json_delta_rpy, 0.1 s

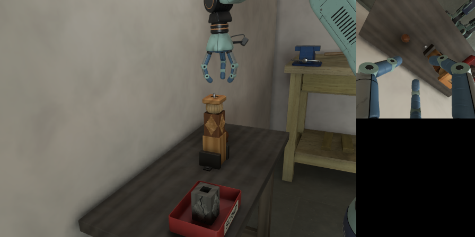R 396 -365 265, -3 1 -100, 1 100 1, 60, tips 0 -38 147, 33 19 147, -33 19 147. Camera 233 638 469, 29 -90 -33, -95 -29 -5

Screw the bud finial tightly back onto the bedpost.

{"arm": {"position": {"x": 0.5, "y": -15.5, "z": -17.4}, "rotation": {"roll": 0.3, "pitch": -0.3, "yaw": 2.5}, "grip": 0.39, "thumb": {"thumb_x": 0.0, "thumb_y": -2.7, "thumb_z": 1.4}, "index": {"index_x": 4.0, "index_y": 3.4, "index_z": 1.4}, "middle": {"middle_x": -4.0, "middle_y": 2.4, "middle_z": 1.4}}}
